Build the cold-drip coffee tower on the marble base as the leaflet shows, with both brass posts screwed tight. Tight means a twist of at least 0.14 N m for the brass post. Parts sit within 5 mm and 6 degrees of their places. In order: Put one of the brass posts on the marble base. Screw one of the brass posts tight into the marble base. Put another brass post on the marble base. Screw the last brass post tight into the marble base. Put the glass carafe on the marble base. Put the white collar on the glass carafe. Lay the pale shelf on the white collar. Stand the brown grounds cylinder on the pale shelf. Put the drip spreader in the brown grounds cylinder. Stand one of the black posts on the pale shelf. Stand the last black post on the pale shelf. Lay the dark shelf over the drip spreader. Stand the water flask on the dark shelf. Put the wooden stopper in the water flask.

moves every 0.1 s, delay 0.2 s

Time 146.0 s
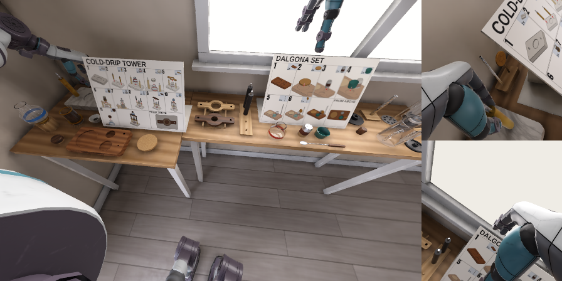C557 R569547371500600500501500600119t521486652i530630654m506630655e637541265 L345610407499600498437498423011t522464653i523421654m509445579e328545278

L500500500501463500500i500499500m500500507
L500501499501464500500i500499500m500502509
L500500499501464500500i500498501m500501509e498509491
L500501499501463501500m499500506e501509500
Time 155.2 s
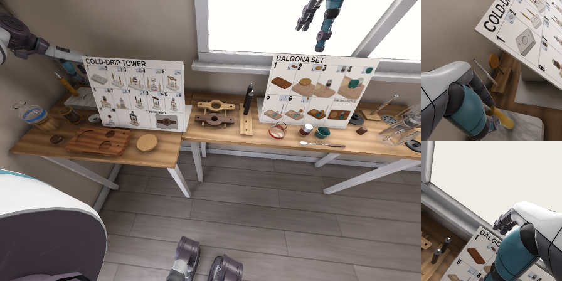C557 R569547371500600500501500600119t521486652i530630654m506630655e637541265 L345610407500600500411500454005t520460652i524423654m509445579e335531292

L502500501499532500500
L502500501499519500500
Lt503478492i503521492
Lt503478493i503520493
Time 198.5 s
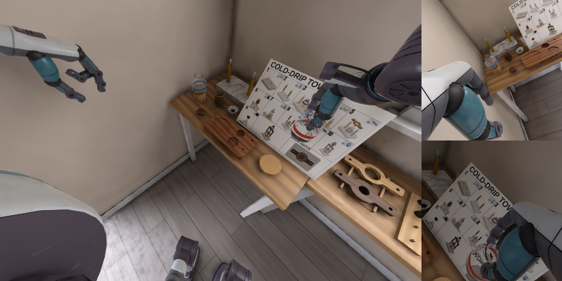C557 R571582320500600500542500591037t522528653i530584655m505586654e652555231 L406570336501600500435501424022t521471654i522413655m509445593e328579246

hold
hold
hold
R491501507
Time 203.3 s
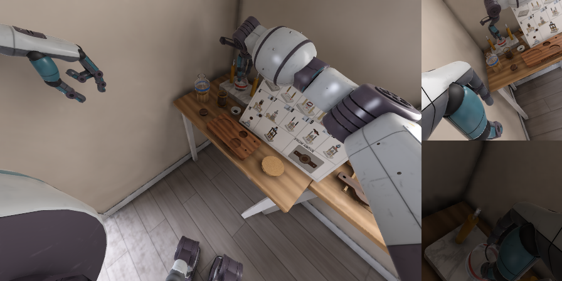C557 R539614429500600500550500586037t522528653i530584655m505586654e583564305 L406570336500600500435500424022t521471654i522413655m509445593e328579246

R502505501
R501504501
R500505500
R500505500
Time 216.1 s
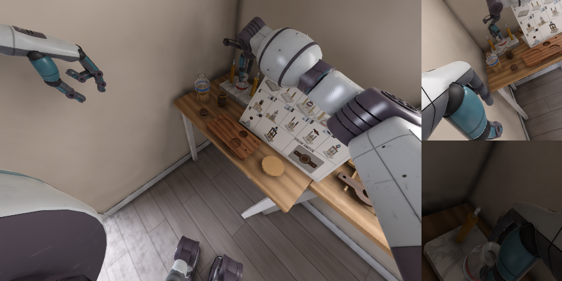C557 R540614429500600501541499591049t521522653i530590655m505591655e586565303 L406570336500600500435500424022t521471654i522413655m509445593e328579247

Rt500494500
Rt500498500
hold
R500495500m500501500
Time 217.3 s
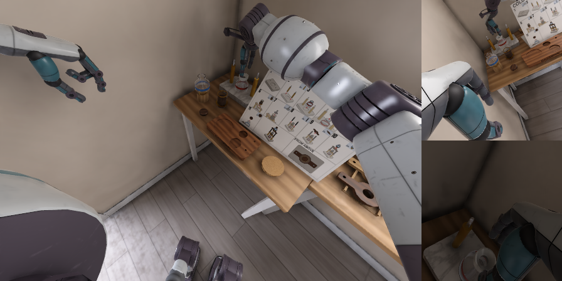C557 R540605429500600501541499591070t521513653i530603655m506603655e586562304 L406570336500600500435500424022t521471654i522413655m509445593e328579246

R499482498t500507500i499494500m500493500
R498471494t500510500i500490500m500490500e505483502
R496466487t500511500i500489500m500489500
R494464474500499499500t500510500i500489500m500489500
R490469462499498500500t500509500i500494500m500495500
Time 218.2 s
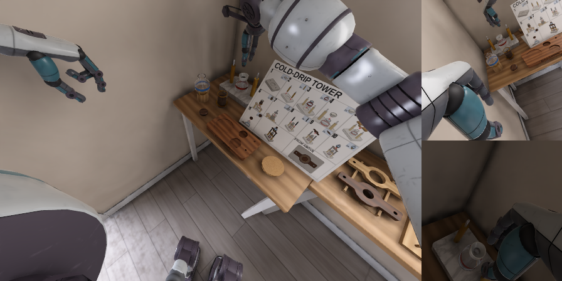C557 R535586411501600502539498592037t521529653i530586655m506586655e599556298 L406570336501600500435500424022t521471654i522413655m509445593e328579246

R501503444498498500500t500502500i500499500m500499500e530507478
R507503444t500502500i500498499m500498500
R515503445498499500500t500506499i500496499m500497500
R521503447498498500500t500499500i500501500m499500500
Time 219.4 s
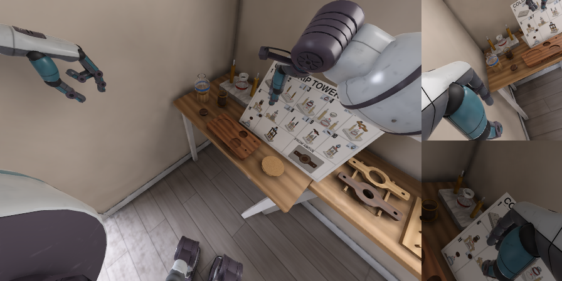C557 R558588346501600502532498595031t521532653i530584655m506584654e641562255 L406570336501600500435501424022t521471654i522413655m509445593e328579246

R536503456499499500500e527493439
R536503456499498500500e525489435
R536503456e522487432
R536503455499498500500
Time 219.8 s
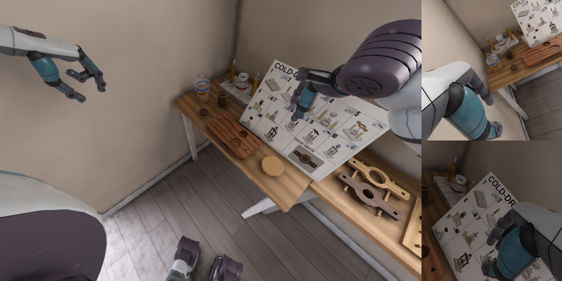C557 R571590330501600501530499595031t521532653i530584655m506584654e652559230 L406570336501600500435501424022t521471654i522413655m509445593e328579246

R536503456
R536503456
R537503457499499501500
R539502458499498500500
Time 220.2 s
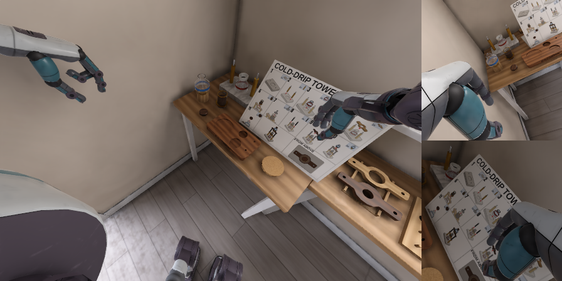C557 R587591310501600501528499596031t521532653i530584655m506584654e658553200 L406571336501600500435501424022t521471654i522413655m509445593e328579246

R542502461
R544503465500499500500
R548502471500499501500
R551502476500498501500
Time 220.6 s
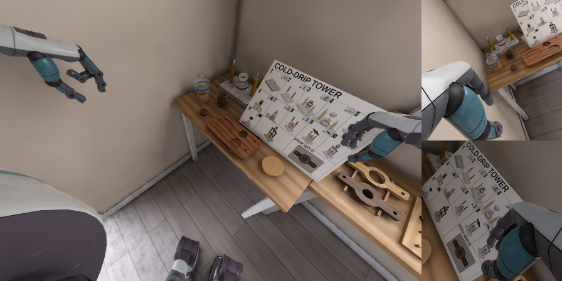C557 R602592295501600500526500596031t521532653i530584655m506584654e655541168 L406570336501600500435501424022t521471654i522413655m509445593e328579246

R554502483e484479457
R555502489500498500500
R556504496
R555509500500498500500
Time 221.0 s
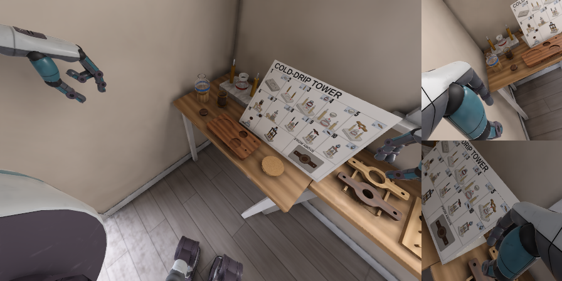C557 R626593286500600500523500597031t521532653i530584655m506584654e649531150 L406570336501600500435501424022t521471654i522413655m509445593e328579247

R551520503
R544531503500498500500
R534541502
R524546501500499499500
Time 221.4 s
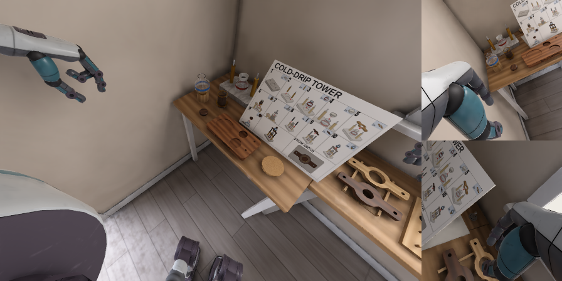C557 R644599286500600500521500598031t521532653i530584655m506584654e648530148 L406570336501600500435500424022t521471654i522413655m509445593e328579246

R514545500
R507540500
R503532500
R501525500
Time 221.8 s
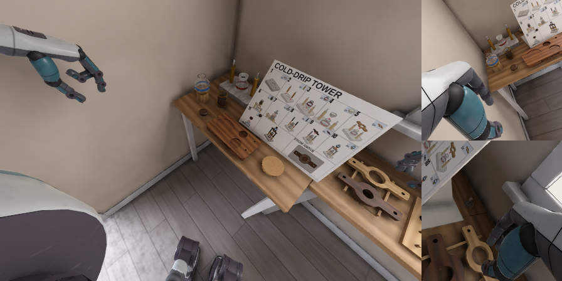C557 R653616286500600500520500598031t521532653i530584655m506584654e650532151 L406570336500600500435500424022t521471654i522413655m509445593e328579246

R501516501
R500511500
hold
hold
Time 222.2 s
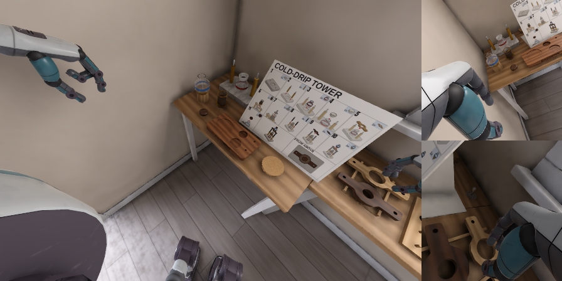C557 R654626287501600500520500598031t521532653i530584655m506584654e651534153 L406570336500600500435500424022t521471654i522413655m509445593e328579246

hold
hold
R499507500
R498515500500499501500
R498520500
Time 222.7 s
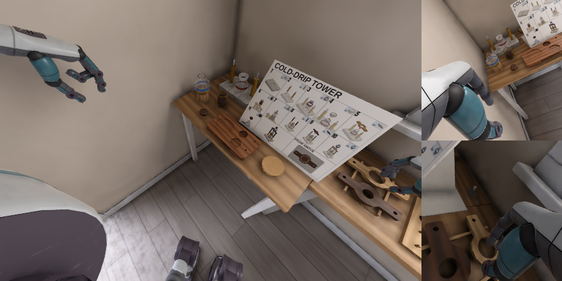C557 R654626287501600500520500598031t521532653i530584655m506584654e651534154 L406570336500600500435500424022t521471654i522413655m509445593e328579247

R499520500
R499517500
R500512499
R500506500
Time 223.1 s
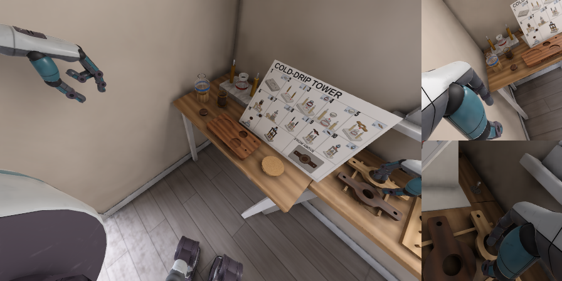C557 R653634286500600500519500598031t521532653i530584655m506584654e652536156 L406570336500600500435500424022t521471654i522413655m509445593e328579246

hold
R500501500
hold
hold
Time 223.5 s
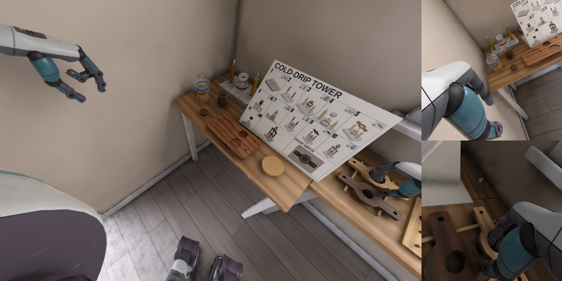C557 R653637286500600500519500598031t521532653i530584655m506584654e652537156 L406570336500600500435500424022t521471654i522413655m509445593e328579246

hold
Rt500504500i500497500m500497500
Rt500505500i500495500m500495500
Rt500505500i500495500
Rt500505500i500495500m500495500
Rt500504500i500495500m500495500
Rt500504500i500495500m500495500
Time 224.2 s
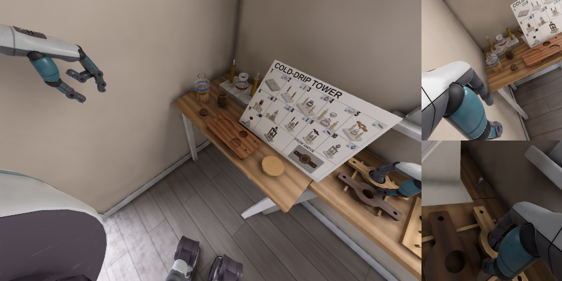C557 R653637286500600500519500598021t522538653i530578655m506579654e652537156 L406570336500600500435500424022t521471654i522413655m509445593e328579246

Rt500499500i500499500m500495500
R500500500t500505498i500496498m500499499
Rt501516495i500491497m500497498
Rt502525492i500486495m500495497
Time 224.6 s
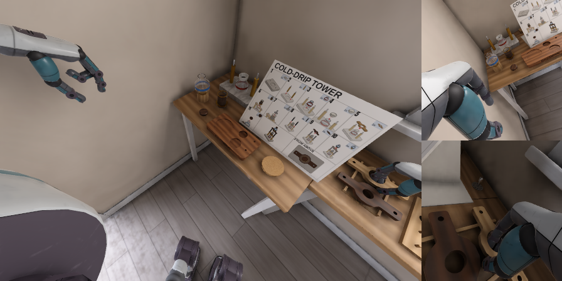C557 R653636286500600500519500598018t522538654i530576655m506575655e652537156 L406570336500600500435500424022t521471654i522413655m509445593e328579246

R500495500t502519495i500489497
R500486500
R500474500m500493497
R500463500t502517494
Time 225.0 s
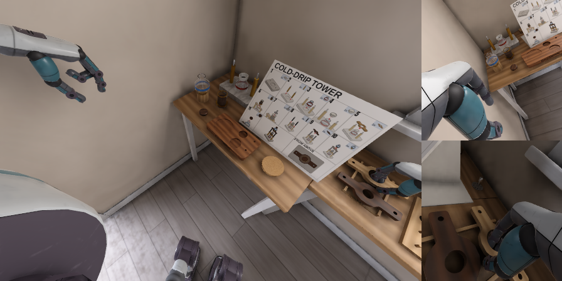C557 R653635286500600500519500598014t522541653i530575654m506576654e651536155 L406570336500600500435500424022t521471654i522413655m509445593e328579246

R500453501t502520493i499487495m500492497e495492487
R499447502t502522492i499485494e495493487
R498443502t503524491i500484494m500491496e495493488
R498441503i500485495e497495493
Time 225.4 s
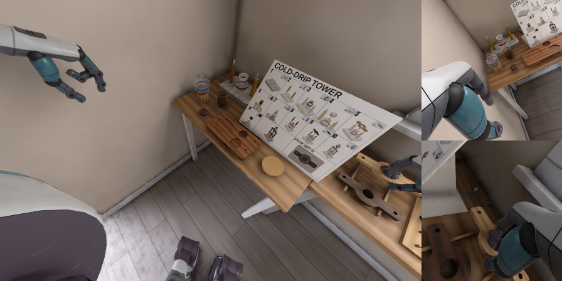C557 R653619287500600500519500598014t522541653i529575654m506576654e650532151 L406570336500600500435500424022t521471654i522413655m509445593e328579247

R497443504
R497440506
R496443507
R495442510
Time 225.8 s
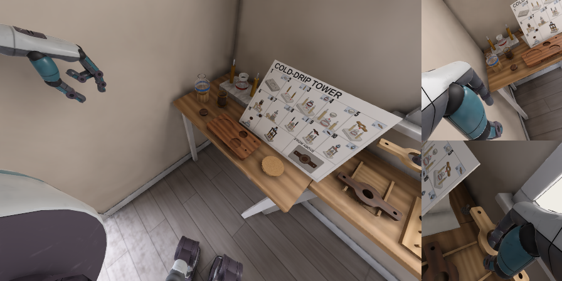C557 R653596288500600500519500598013t522542653i529575654m506576654e649531149 L406571336500600500435500424022t521471654i522413655m509445593e328579246

R493443513
R491445516
R487450522
R482456531
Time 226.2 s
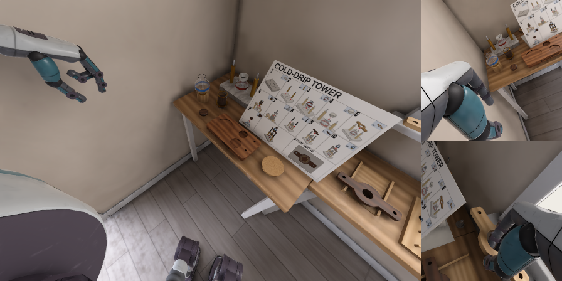C557 R650570293500600500519500598013t522542653i529575654m506576654e651533155 L406571336500600500435500424022t521471654i522413655m509445593e328579247

R477469540
R474485547
R471498550t502523492m501490496
R471502551500500500500e506514563
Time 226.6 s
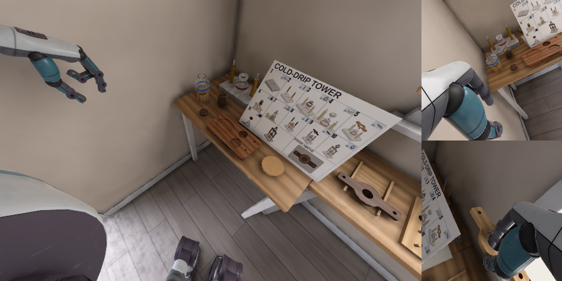C557 R642557306500600500519500598013t522542653i529575654m506576654e657540177 L406571336500600500435500424022t521471654i522413655m509445593e328579247

R470502551
R470501550
R469501550
R470502550
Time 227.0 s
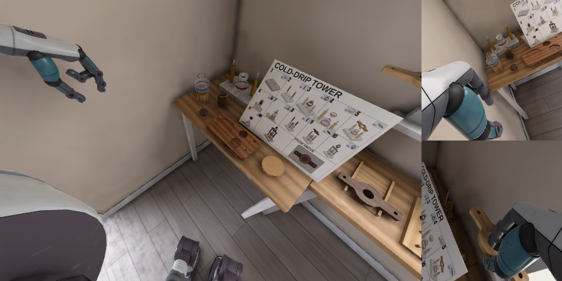C557 R629557329499600499519501598013t522542653i529574654m507576655e658545203 L406570336500600500435500424022t521471654i522413655m509445593e327579247

R469502550e490505557
R468502549e487503556
R466502548e485502554
R464502546e483503551
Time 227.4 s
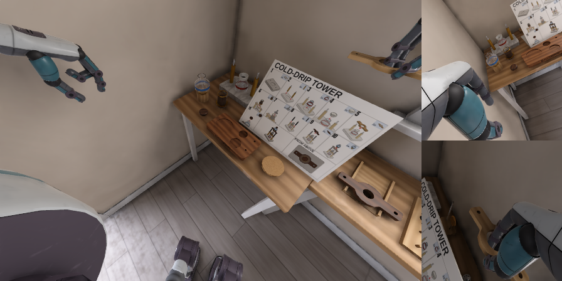C557 R618557347500600499519501598013t522542653i529574654m507576655e654547227 L406570336500600500435500424022t521471654i522413655m509445593e327579247

R462502545e480502551
R461501543e478501549
R459502542e476499548
R458502540501500500500e475498545
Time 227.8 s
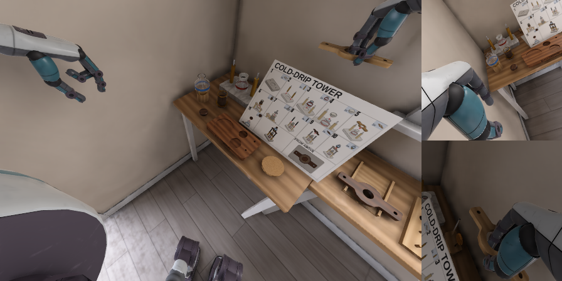C557 R601558368500600499519501598013t522542653i529574654m507576655e646548249 L406570336500600500435500424022t521471654i522413655m509445593e328579247

R457502539e473498544
R456502538e471496543
R455502537
R454502536
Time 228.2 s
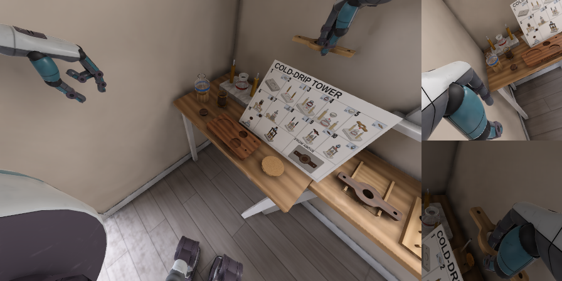C557 R586559382500600499519501598013t522542653i529574654m507576655e634547268 L406570336500600500435500424022t521471654i522413655m509445593e328579247

R454502536
R454502536e463494538
R455503537e462494535
R455504537501500500500e460493534
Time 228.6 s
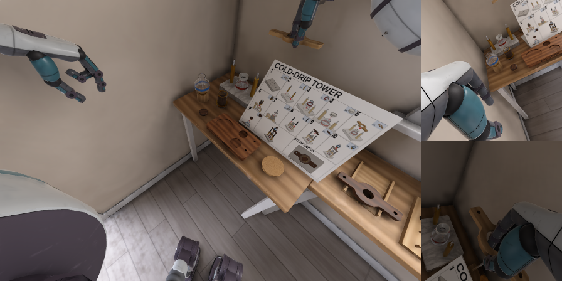C557 R567559398500600499519501598013t522542653i529574654m507576655e620545284 L406570336500600500435500424022t521471654i522413655m509445593e328579247

R457511535
R460522532
R467535527
R475546520
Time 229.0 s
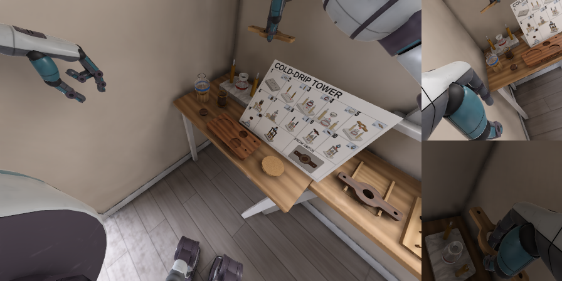C557 R547564414500600499519501598013t522542653i529574654m507576655e603544297 L406570336500600500435500424022t521471654i522413655m509445593e328579247

R485549513t502522492m500489495e488522505
R492548508e495522500
R496540504e498520498
R498534501e500519497
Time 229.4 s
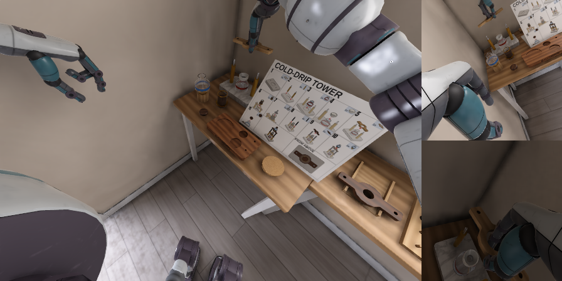C557 R539580420500600499519501598013t522542653i529574654m507576654e596552300 L406570336500600500435500424022t521471654i522413655m509445593e328579246

R500524500e502512497
R500517500e501509498
R500508500
hold
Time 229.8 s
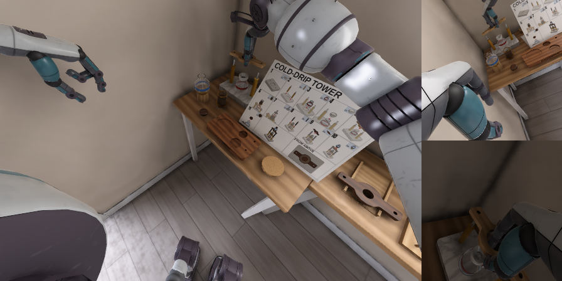C557 R538593421500600500519500598013t522542653i529574654m507576654e596558299 L406570336500600500435500424022t521471654i522413655m509445593e328579246

hold
hold
R500500500500501500500
R500502499
R500503499501502500500
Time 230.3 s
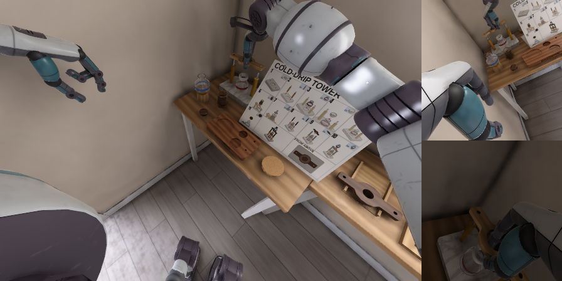C557 R538594421500600500519500598013t522542653i529574654m507576654e596559299 L406570336500600500435500424022t521471654i522413655m509445593e328579246

R500503499
R500502499501502500500
R500502499501501499500
R500503499502501499500
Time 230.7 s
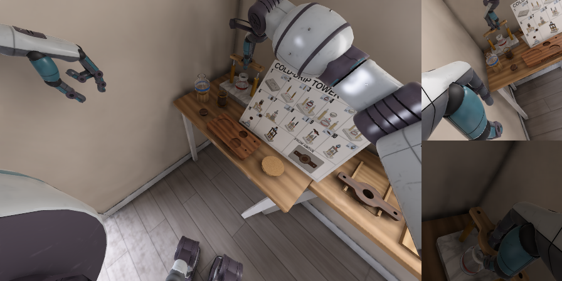C557 R538595420500600501521499598013t522542653i529574654m507576654e596560299 L406570336500600500435500424022t521471654i522413655m509445593e328579246

R500503499502502500500
R500503499501502500500
R500503499501502500500
R500504500
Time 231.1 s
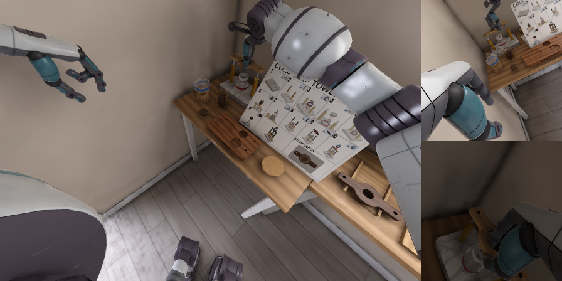C557 R538596420500600503524497597013t522542653i529574654m507576654e597561298 L406570336500600500435500424022t521471654i522413655m509445593e328579246

R500505500501501499500
R500505500
R499505499
R500506500
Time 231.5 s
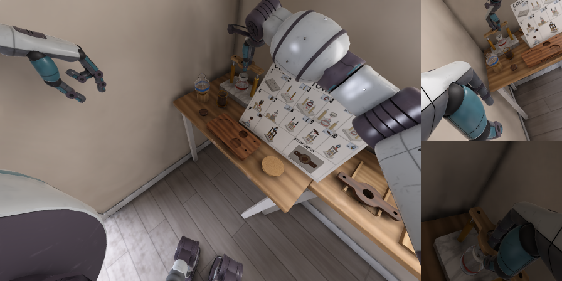C557 R538598420501600505525495597013t522542653i529574654m507576654e597562298 L406570336500600500435500424022t521471654i522413655m509445593e328579246

R500507500
R500506500
R500505500
R500505500
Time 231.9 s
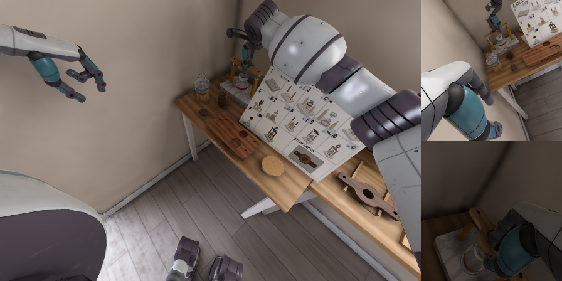C557 R538601420501600504525495597013t522541653i529574654m507576654e597564298 L406570336500600500435500424022t521471654i522413655m509445593e328579246

R500506500
R500506500
R500506500
R501506500
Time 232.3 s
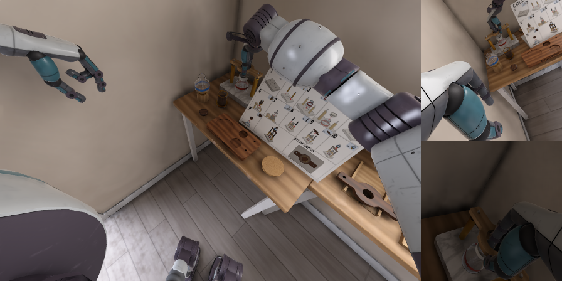C557 R538603420502600504525495597013t522541653i529574654m507576654e597565298 L406570336500600500435500424022t521471654i522413655m509445593e328579246

R501506500
R500506500
R500506500
R500505500e501499500
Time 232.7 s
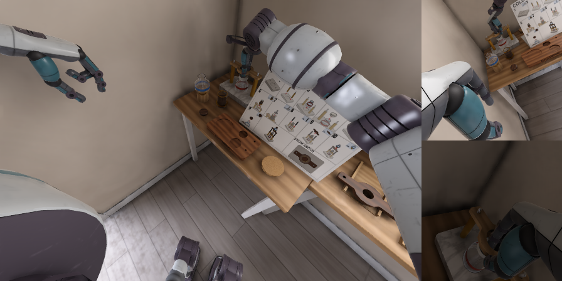C557 R538605420501600505525495597013t522541653i529574654m507576654e597566297 L406570336500600500435500424022t521471654i522413655m509445593e328579247

hold
hold
hold
R500500500
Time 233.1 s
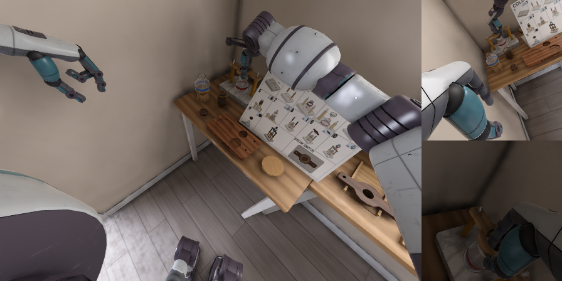C557 R538606420502600505525495597013t522541653i529573654m507575654e597566298 L406570336500600500435500424022t521471654i522413655m509445593e328579247

hold
hold
hold
R500501500t501519494i501489496m500491496
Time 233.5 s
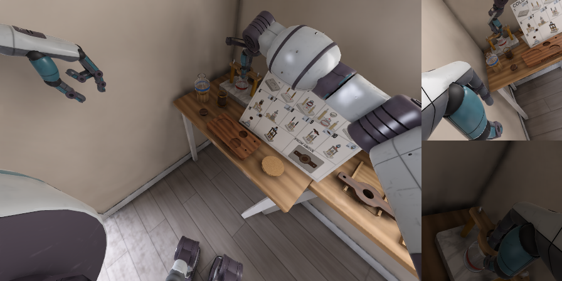C557 R538606420502600505525495597013t522541653i529573654m507575654e597566297 L406570336500600500435500424022t521471654i522413655m509445593e328579247

Rt500508498i500495499m500496499
Rt500499500i499500500m500501500
Ri499501500
Rm500501500
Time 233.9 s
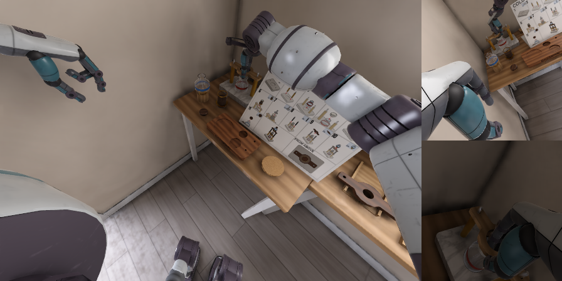C557 R538606420502600505525495597015t521540653i529574655m507576654e597566298 L406570336500600500435500424022t521471654i522413655m509445593e328579247

Rt500500499i501501500m500501500
Rt500498500i500502500m500502500
Rt500494500i501507500m500507500
Rt500493501i501509500m500508500
